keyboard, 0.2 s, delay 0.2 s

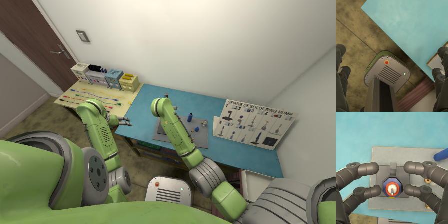R -9 586 422, 6 84 54, 99 0 -11, 31, tips 18 -24 131, 18 23 131, -18 25 131, -18 -23 131. L -304 620 316, 5 98 17, 87 -13 47, 126, tips 18 74 147, 18 -74 147, -18 -74 147, -18 74 147. Base. Camera 807, 0 82 58, 100 0 0

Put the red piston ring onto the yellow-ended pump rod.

R> f2 s1 x14 thumb 0 -3 0 index 0 -3 0 middle 0 -8 1 ring 0 3 0
